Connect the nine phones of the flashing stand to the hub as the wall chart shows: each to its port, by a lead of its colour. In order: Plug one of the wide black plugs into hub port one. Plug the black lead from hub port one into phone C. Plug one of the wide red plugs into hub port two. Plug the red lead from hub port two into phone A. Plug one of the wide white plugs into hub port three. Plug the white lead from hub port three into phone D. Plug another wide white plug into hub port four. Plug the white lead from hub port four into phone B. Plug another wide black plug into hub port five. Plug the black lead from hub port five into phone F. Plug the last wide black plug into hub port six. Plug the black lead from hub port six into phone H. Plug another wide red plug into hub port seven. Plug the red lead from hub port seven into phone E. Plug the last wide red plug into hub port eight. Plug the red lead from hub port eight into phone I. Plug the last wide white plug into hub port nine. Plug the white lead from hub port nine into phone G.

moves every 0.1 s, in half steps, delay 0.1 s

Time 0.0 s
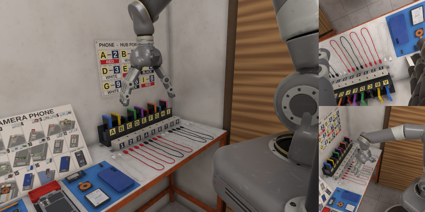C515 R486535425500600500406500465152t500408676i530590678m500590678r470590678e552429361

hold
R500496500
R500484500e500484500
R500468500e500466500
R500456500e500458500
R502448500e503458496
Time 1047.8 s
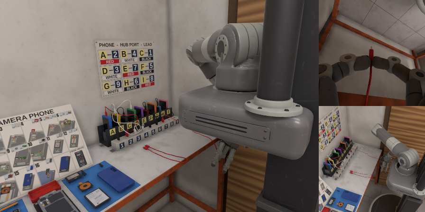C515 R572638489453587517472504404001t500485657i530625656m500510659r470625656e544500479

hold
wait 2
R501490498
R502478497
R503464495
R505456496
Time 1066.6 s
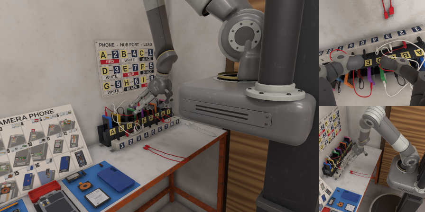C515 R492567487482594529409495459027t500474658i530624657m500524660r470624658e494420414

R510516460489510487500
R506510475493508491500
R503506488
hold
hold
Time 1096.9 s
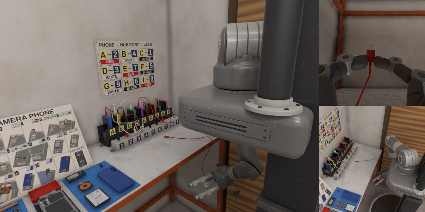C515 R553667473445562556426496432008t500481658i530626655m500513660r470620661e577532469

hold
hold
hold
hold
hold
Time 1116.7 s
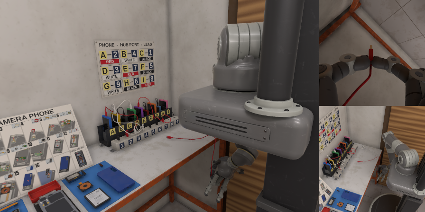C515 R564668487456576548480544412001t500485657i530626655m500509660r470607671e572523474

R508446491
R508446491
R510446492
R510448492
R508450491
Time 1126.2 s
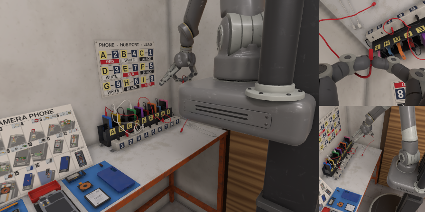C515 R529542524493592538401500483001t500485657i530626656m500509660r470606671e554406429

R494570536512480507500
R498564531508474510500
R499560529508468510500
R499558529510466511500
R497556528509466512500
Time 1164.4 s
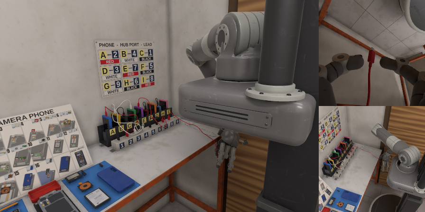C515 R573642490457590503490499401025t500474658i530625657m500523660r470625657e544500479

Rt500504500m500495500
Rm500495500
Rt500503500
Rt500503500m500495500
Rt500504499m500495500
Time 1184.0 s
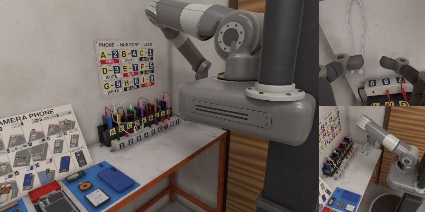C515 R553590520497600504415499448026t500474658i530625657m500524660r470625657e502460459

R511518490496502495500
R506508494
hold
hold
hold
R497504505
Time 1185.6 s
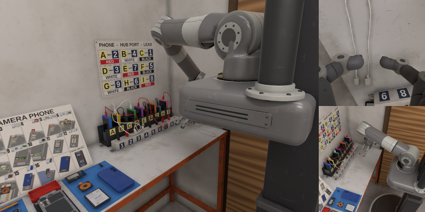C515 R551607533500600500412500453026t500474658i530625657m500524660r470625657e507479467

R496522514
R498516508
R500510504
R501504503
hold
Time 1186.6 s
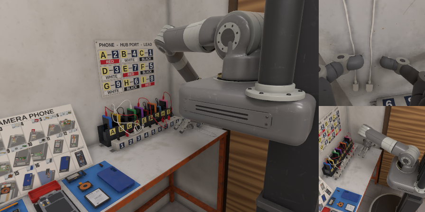C515 R550615538500600501412500453026t500474658i530625657m500524660r470625657e509487469

R501512498
R500504500500502500500
hold
hold
Rt500506500m500496500
Rt500507500m500495500
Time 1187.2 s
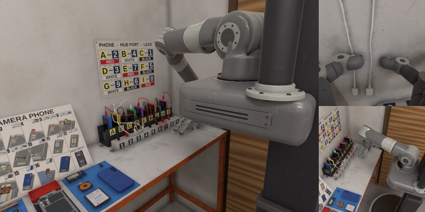C515 R550618537500600501411500454026t500474658i530625657m500524660r470625657e510489469

hold
Rm500495500
Rm500495500
Rt500502500m500495500
Rt500503500m500495500
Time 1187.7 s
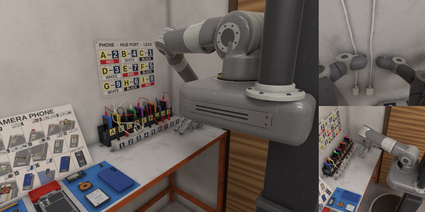C515 R550618537500600501411500454014t500480658i530625657m500517660r470625657e510489470

Rt500504500m500495500
Rt500504500m500495500
Rt500504500m500495500
Rt500504500m500495500
Rt500504500m500495500
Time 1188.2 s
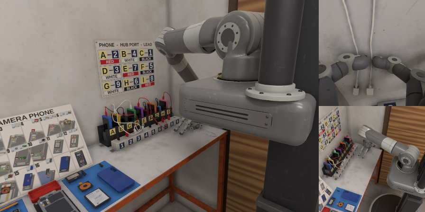C515 R550618537500600501411500454003t500483658i530625657m500510660r470625657e510489469

Rt500505500m500495500
Rm500495500
Rt500505500
Rt500502499m500496498
Rt500508495i500497503m500487492r500497503
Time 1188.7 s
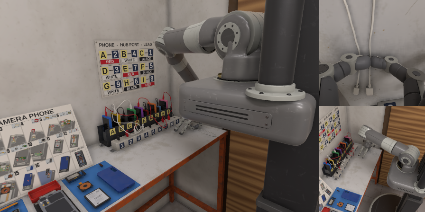C515 R550617537500600501411500454000t500487659i530625657m500506661r470625657e510489469

Rt500511493i500502498m500483489r500502498
Ri500502498
Rr500503497
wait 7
R498496499
R498490499
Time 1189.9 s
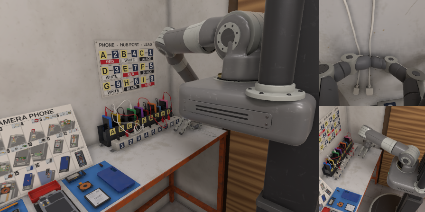C515 R550617537500600501411500454000t500487659i530626655m500505661r470626655e509489469

R497480498
R494470494
R492472490e481482489
R491478492
R496488495
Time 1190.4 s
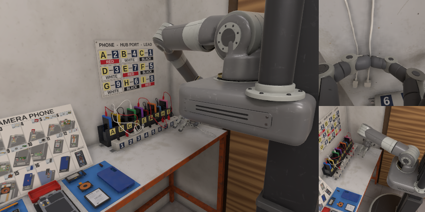C515 R549612536500600501411500454000t500487659i530626655m500505661r470626655e507484468

hold
hold
hold
R496496495500498500500
R492492490500494500500
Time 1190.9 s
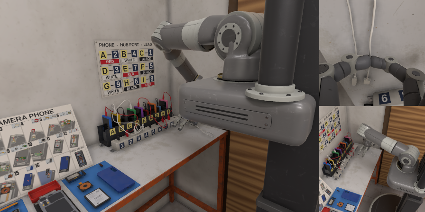C515 R548610536500600501411500454000t500487659i530626655m500505661r470626655e506483467

R486486485500492500500
R478482478500488500500
R470480468500484500500
R465478461498480499500
R459480456498478499500
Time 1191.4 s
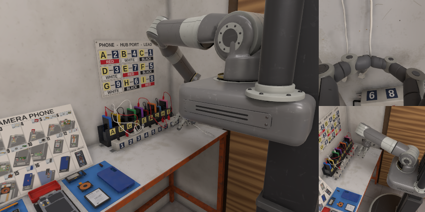C515 R543606530500600501416500445000t500487659i530626655m500505661r470626655e501478463

R455484454500476500500
R451490454500474500500
R447494452500474500500
R446498451498476499500
R446498451498476499500
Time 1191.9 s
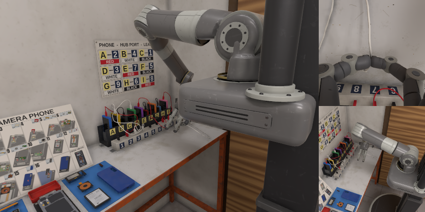C515 R530603517500600501432501427000t500487659i530626655m500505661r470626655e490470453

R450500451498474499500
R455502454500476500500
R465510458499480502500
R478516463497484501500e480504479
R491522469498488499500
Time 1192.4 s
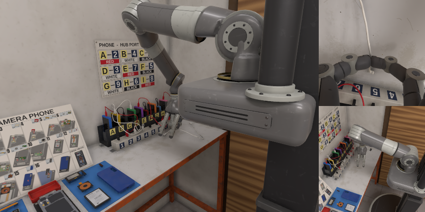C515 R517603504500600501450501413000t500487659i530626655m500505661r470626655e481465443

R503528472500492500500
R513532475
R519530481500498500500
R521526485500498500500
R519524488
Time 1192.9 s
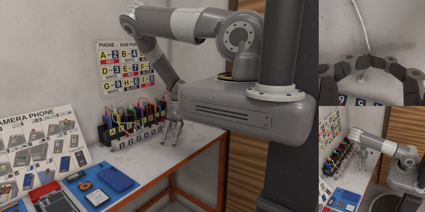C515 R519611497500600500457500410000t500487659i530626655m500505661r470626655e479469442

R517520491
R514514492
R510510495
R507506497
hold
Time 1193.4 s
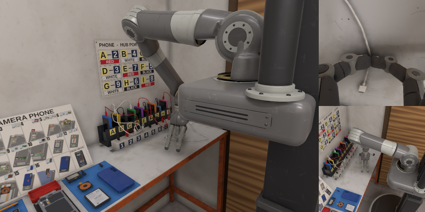C515 R523616494500600500457500410000t500487659i530626655m500505661r470626655e480472445

hold
hold
R500498500t500495499i500498501m500511499r500498502
R500494500t500485499m500523498
R500492500t500474498i500499501m500533497
R501494498t500478500m500525500
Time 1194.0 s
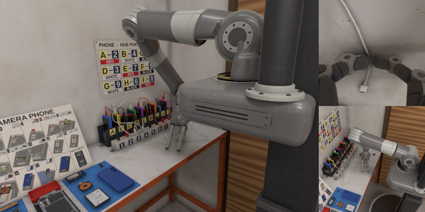C515 R523615494500600500457500410013t500481658i530624657m500517659r470625657e481472445

Rt500488500m500511501
Rt500497501m500500502
hold
hold
Rm500499500
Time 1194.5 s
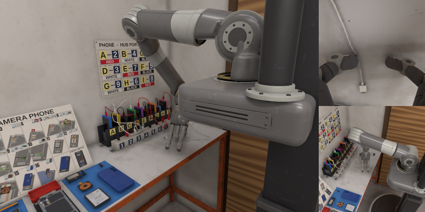C515 R523615494500600500457500410045t500465658i530625657m500533660r470625657e481471445

hold
hold
hold
R500496500
R500490500
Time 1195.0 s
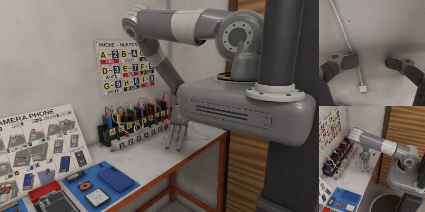C515 R523615494500600500457500410044t500465658i530625657m500533660r470625657e481471445

R500484500
R500480500
R500474500
R501466498
R505460496
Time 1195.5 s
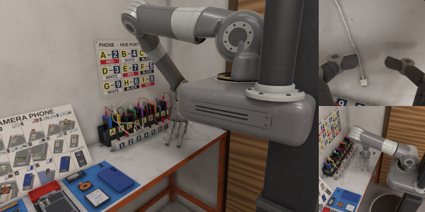C515 R523609494500600501457500410044t500465658i530625657m500533660r470625657e481468443

R506456494
R509450493e496464479
R511448490
R510452487
R508458491
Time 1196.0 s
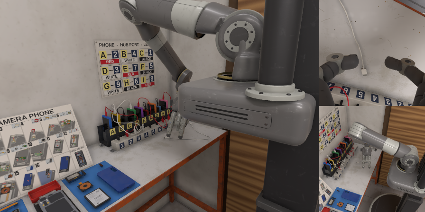C515 R525596492500600501457501410044t500465658i530625657m500533660r470625657e481458439

R508470495
R505484496
R501492498
hold
R500500500
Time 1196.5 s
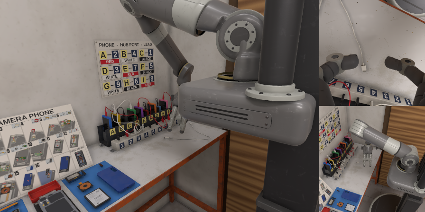C515 R527590491500600500457500410044t500465658i530625657m500533660r470625657e481452436

hold
Rt500506500m500496500
R500500500500504500500t500507500m500495500
R501502498501508503500m500495500
R502504497501516503500t500504500m500495500
R505504496501522503500t500503500m500496500
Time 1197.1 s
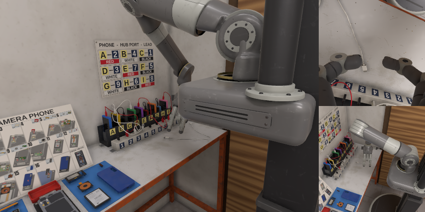C515 R527590490499600501453500412033t500471658i530625657m500528660r470625657e482452436

R504504493500528504500t500501498i500498502m500495498r500498501
R504506493500532504500t500501499i500499500m500498500r500500499
R504506493500534504500t500502498i500498502m500494498r500499501
R505506491500534504500t500506497i500494505m500488495r500495504
R504506493500534504500t500501500i500501499m500498500r500501500e509498508
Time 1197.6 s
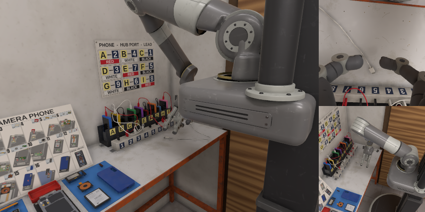C515 R528592489495600501429498430025t500473657i530624658m500522659r470624657e484450439

R504506493500532504500t500499501i500502498m500504502e509498508
R504504493499532506500e510498511
R503504495499534506500m500505502r500501499e512496512
R503504495500534504500
R501504494500532504500
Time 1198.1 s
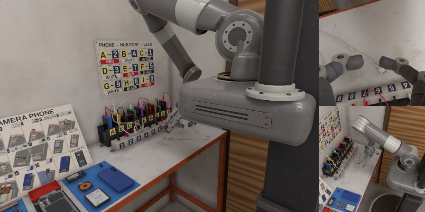C515 R529593487491600503410494457026t500474658i530624657m500523660r470624658e487449441

R501504494497532505500
R503502495497534505500r500502498
R502502497497534505500
R500502496497532505500
R500502496498534503500r500503497
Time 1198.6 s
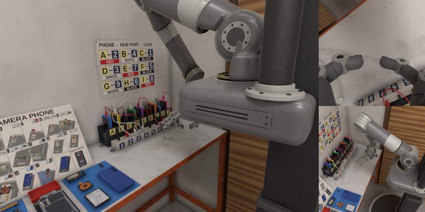C515 R529594485488599504401488488027t500473657i530624657m500524660r470623659e491447444

R500502496498534503500
R500502496497534505500
R499500497497534505500e512494507
R499500497497534505500
R499500497497534505500
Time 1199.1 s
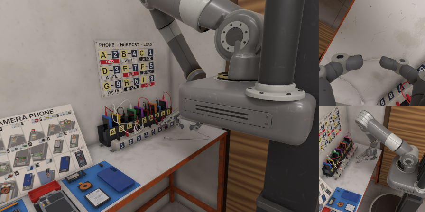C515 R529595485486599506404485522027t500473658i530625657m500524660r470623659e495445446

R499500497497534505500
R500500500497534505500
R498500499496534507500e511494504
R498498499496534507500
R497498501495534504500
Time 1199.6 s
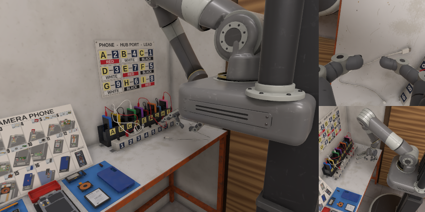C515 R529595484483598508418481553027t500473658i530625657m500524660r470623659e499443447

R497498501495534504500
R497500501497534505500
R499498502496534507500
R497496501494532506500
R497498501494534506500
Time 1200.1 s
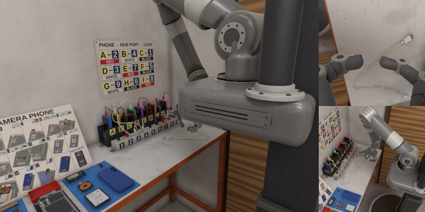C515 R528594485481598510441480578027t500473658i530625657m500524660r470623659e503440449

R497498501495534504500e511492502
R496496502495532504500
R496496502496532507500
R498496503496534507500
R498496503494534506500e509494501
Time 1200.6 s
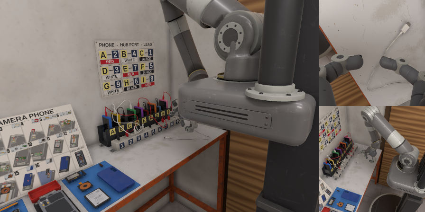C515 R527593485479597512471482594027t500473658i530625657m500524660r470623659e507437450

R496496502494532506500
R495496504495532504500
R497496505495532504500
R498496503494532506500
R498496503494534506500
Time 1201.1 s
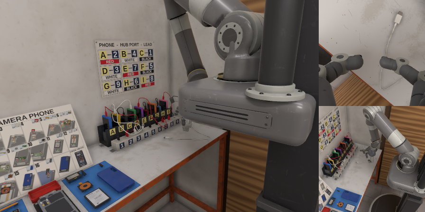C515 R526592486479597514504487599027t500473658i530625657m500524660r470623659e511435450

R497494505494534506500
R497494505494532506500
R497494505494532506500
R497494505494530506500e507494500
R499496502498516503500
